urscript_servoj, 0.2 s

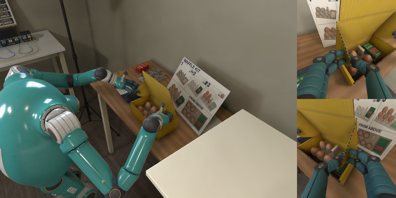R joints 11 45 31 124 69 -74 80, 471 -382 159, 80 34 -50, 40 -92 0, 2, tips 0 -8 145, 12 14 148, -12 8 146. L joints 66 20 -44 108 -152 70 -56, 521 -131 162, 61 -61 -51, -70 -71 0, 3, tips 0 9 145, 12 -14 148, -12 -7 146. Torso joints 470. Base. Camera -175 -888 916, 56 54 -62, 69 -72 0
servoj([0.1891, 0.7810, 0.5348, 2.1574, 1.1981, -1.2878, 1.3912]) # right
rq_move(251) # right
set_thumb([0.000, -0.008, 0.145]) # right
set_index([0.012, 0.014, 0.148]) # right
set_middle([-0.012, 0.008, 0.146]) # right
servoj([1.1472, 0.3523, -0.7613, 1.8880, -2.6518, 1.2145, -0.9831]) # left
rq_move(249) # left
set_thumb([0.000, 0.009, 0.145]) # left
set_index([0.012, -0.014, 0.148]) # left
set_middle([-0.012, -0.007, 0.146]) # left
set_torso([0.470])
set_base([0.000, 0.000, 0.0000])

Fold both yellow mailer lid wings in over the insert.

servoj([0.1365, 0.7280, 0.5426, 2.1637, 1.2210, -1.2413, 1.3085]) # right
rq_move(255) # right
set_thumb([0.000, 0.004, 0.139]) # right
set_index([0.012, -0.002, 0.142]) # right
set_middle([-0.012, 0.003, 0.145]) # right
servoj([1.0922, 0.3633, -0.7891, 1.9142, -2.6833, 1.1483, -0.9975]) # left
rq_move(255) # left
set_thumb([0.000, -0.001, 0.140]) # left
set_index([0.012, 0.005, 0.141]) # left
set_middle([-0.012, -0.005, 0.146]) # left
